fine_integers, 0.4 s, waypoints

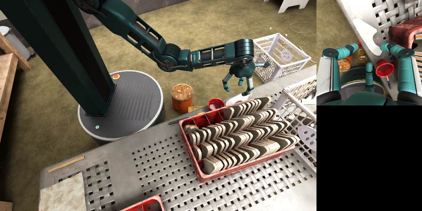R 628 -28 75, 8 -12 -99, -44 -89 7, 60, tips 0 -38 153, 33 19 153, -33 19 152. Camera 396 -575 697, -16 56 -81, 99 13 -10
62759,-2811,7532,29642,-6845,1610,5956,0,-3842,15301,3276,1891,15260,-3291,1900,15238

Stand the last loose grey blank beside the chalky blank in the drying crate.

62733,-2811,5616,29645,-6842,1600,5898,0,-3896,15265,3334,1942,15229,-3284,1939,15233
